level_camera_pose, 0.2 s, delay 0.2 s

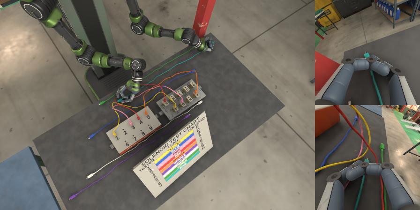R -212 1137 501, -73 47 -50, -68 -39 62, 0, tips 0 -19 145, 12 -21 98, -12 18 147. L 386 1140 925, 71 47 52, 36 39 -85, 0, tips 0 12 145, 12 22 98, -12 -8 143. Base. Camera 1979, 1 93 38, 100 -1 0
R447784375427547450432461562000t500500500i500500500m500500500 L597785481571547552536539415000t500500500i500500500m500500500 B500500500

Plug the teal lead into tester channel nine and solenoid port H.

R447785375427547450432462563000t500500501m500499500 Lt500487494i500500499m500517491
